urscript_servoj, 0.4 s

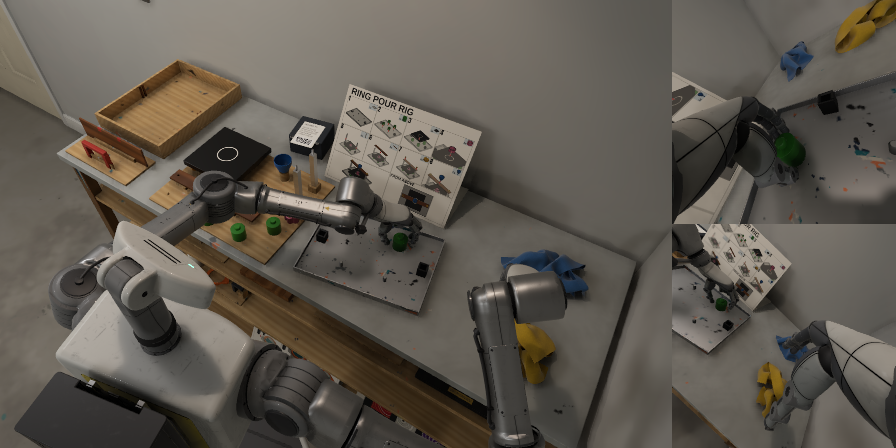R joints -12 78 56 127 90 -99 25, 396 -555 1124, 0 0 -100, 100 0 0, 104, tips 9 -10 133, 26 112 135, 7 113 135, -11 43 72. L joints 84 8 -78 72 66 -40 25, 665 -281 892, 6 -13 -99, -45 88 -14, 54, tips 13 -16 134, 25 -87 136, 6 -85 135, -11 -45 65. Torso joints 655. Base. Camera -206 -425 2002, 60 23 -77, 35 -94 0
servoj([-0.2174, 1.3556, 0.9798, 2.2247, 1.5659, -1.7270, 0.4374]) # right
rq_move(0) # right
set_thumb([0.009, -0.010, 0.133]) # right
set_index([0.026, 0.112, 0.135]) # right
set_middle([0.007, 0.113, 0.135]) # right
set_ring([-0.011, 0.043, 0.072]) # right
servoj([1.4670, 0.1476, -1.3683, 1.2584, 1.1525, -0.7002, 0.4418]) # left
rq_move(122) # left
set_thumb([0.013, -0.016, 0.134]) # left
set_index([0.025, -0.087, 0.136]) # left
set_middle([0.006, -0.085, 0.135]) # left
set_ring([-0.011, -0.045, 0.065]) # left
set_torso([0.655])
set_base([0.000, 0.000, 0.0000])

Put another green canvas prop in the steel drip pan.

servoj([-0.2178, 1.3548, 0.9801, 2.2254, 1.5656, -1.7269, 0.4374]) # right
servoj([1.4959, 0.1616, -1.3775, 1.2728, 1.1767, -0.6991, 0.4531]) # left
rq_move(128) # left
set_thumb([0.013, -0.017, 0.134]) # left
set_index([0.026, -0.085, 0.136]) # left
set_middle([0.006, -0.086, 0.135]) # left
set_ring([-0.011, -0.043, 0.071]) # left
set_base([0.000, 0.000, 0.0001])
